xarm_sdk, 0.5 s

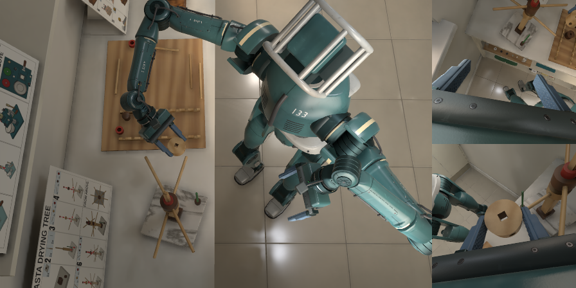R 425 -160 294, -16 75 -64, 98 20 0, 59. L 313 218 475, 46 -27 -85, -52 -85 -1, 110. Base. Camera 652 295 1614, -24 -26 -94, -76 65 1
right.set_servo_cartesian([424.9, -160.1, 293.8, -179.6, -50.1, 101.5])
right.set_gripper_position(456)
left.set_servo_cartesian([312.8, 217.9, 474.5, -179.2, -32.0, -31.9])
left.set_gripper_position(850)
base.move(0.0, 0.0, 0.0)

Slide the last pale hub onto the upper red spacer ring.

right.set_servo_cartesian([508.6, -82.4, 379.8, -180.1, -50.2, 103.9])
right.set_gripper_position(379)
left.set_servo_cartesian([312.9, 218.1, 474.5, -179.3, -32.1, -31.9])
base.move(-0.1, 0.0, 0.0)
